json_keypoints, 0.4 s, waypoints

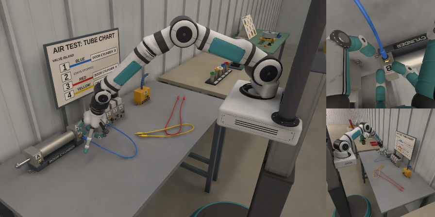R 720 319 88, 36 4 -93, 91 22 36, 40, tips 0 -28 133, 113 -37 129, 16 23 133, -17 23 133, -112 -36 130. Base. Camera -3 1024 771, 38 -78 -49, -89 -45 3
{"arm": {"points": [676.0, 314.2, 200.1, 692.4, 312.2, 77.6, 746.6, 325.1, 99.2], "thumb": [0.0, -27.7, 132.7], "index": [112.7, -36.8, 129.3], "middle": [16.1, 22.7, 132.6], "ring": [-16.7, 22.5, 133.1], "little": [-111.8, -36.4, 130.1]}, "base": [0.0, 0.0, 0.000]}

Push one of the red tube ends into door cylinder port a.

{"arm": {"points": [637.5, 193.9, 212.8, 645.4, 190.1, 89.5, 702.2, 192.3, 107.5], "thumb": [0.0, -27.8, 132.6], "index": [112.3, -36.6, 129.4], "middle": [16.3, 22.7, 132.6], "ring": [-16.1, 22.1, 133.0], "little": [-113.3, -37.0, 128.5]}, "base": [-0.1, 0.0, 0.000]}
